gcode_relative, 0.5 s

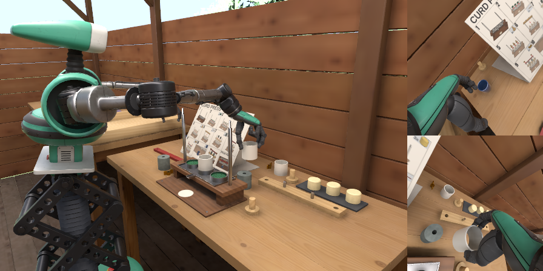R 619 -267 200, -2 -17 -99, 99 -13 1, 50, tips 15 13 125, 24 79 125, 6 77 126, -10 43 56, -22 42 51. L 513 462 152, 0 0 -100, -99 14 0, 69, tips 15 -5 125, 23 -89 125, 6 -89 126, -10 -40 66, -22 -39 59. Base. Camera 89 -1187 553, 34 90 -28, 93 -36 -3

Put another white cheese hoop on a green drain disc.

T1 G91 G1 X-92.9 Y27.4 Z-29.0 A-0.1 B-0.3 C9.2 S35.4
T2 G91 G1 X0.0 Y0.0 Z0.0 A0.0 B0.0 C0.0 S69.0
